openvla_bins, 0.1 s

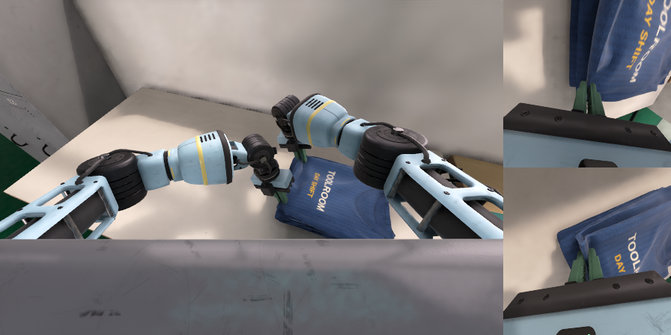R 185 -31 717, 38 68 63, 81 8 -58, 8. L 98 100 616, 40 68 61, 81 5 -59, 4. Base. Head 0 52. Camera 1433, 0 -62 -79

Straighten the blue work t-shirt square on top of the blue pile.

128 128 128 128 128 128 9 127 128 128 129 128 128 0 128 128 128 128 128
